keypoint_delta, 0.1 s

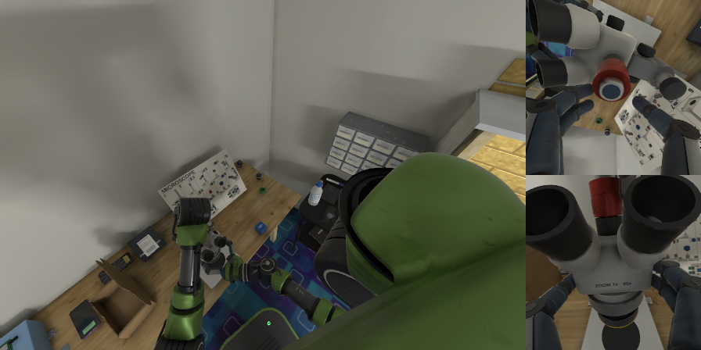R -202 738 275, -79 6 60, 61 0 80, 86, tips 0 -52 145, 12 51 146, -12 51 146. L -234 638 331, 6 98 19, -92 -2 40, 50, tips 0 34 145, 12 -33 147, -12 -33 146. Base. Camera 1707, 0 73 68, 100 0 0

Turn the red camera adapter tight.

R500500500509501512491501489t500524499i500480499m500480499 L475500482504500498496500502t500500501i500500500m500499500 B500500500
